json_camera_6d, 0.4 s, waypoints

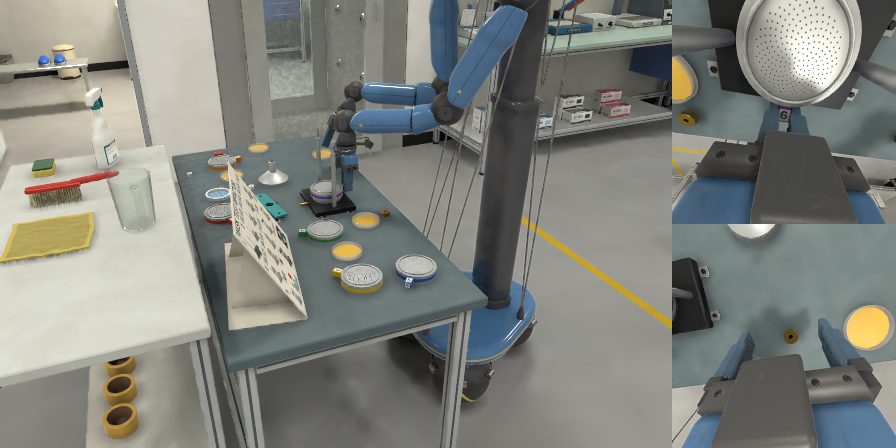R -21 -280 2033, -39 87 31, -34 -45 83, 93. L 36 -127 1839, 2 88 48, -34 -45 83, 17. Base. Camera 822, -2 -88 -48
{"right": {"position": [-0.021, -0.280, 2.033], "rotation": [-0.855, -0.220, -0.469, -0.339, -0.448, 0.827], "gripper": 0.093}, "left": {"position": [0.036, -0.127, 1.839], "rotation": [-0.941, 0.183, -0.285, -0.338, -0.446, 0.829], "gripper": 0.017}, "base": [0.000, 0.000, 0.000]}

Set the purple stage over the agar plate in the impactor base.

{"right": {"position": [-0.020, -0.281, 2.033], "rotation": [-0.855, -0.225, -0.468, -0.337, -0.446, 0.829], "gripper": 0.093}, "left": {"position": [0.037, -0.116, 1.845], "rotation": [-0.937, 0.183, -0.296, -0.347, -0.443, 0.827], "gripper": 0.000}, "base": [0.000, 0.000, 0.001]}
